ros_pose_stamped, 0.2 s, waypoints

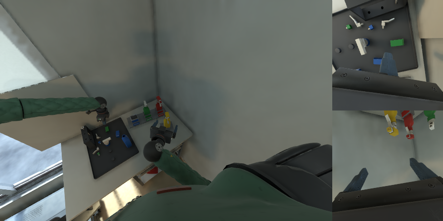R 491 -130 349, 78 -52 -35, 56 83 0, 110. L 778 309 155, -6 22 -97, 98 -18 -10, 0. Base. Camera 137 -19 901, 63 -19 -75, -29 -96 0
right_pose: {position: {x: 0.4908, y: -0.1298, z: 0.3485}, orientation: {x: 0.241, y: 0.787, z: -0.165, w: 0.543}}
right_gripper: {position: 0.1100}
left_pose: {position: {x: 0.7777, y: 0.3092, z: 0.1546}, orientation: {x: -0.766, y: -0.632, z: -0.048, w: 0.107}}
left_gripper: {position: 0.0000}
base: {forward: 0.0000, left: 0.0000, turn_left: 0.000}

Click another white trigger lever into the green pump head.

right_pose: {position: {x: 0.4909, y: -0.1298, z: 0.3484}, orientation: {x: 0.241, y: 0.787, z: -0.166, w: 0.543}}
left_pose: {position: {x: 0.7660, y: 0.3555, z: 0.1267}, orientation: {x: -0.700, y: -0.701, z: -0.069, w: 0.117}}
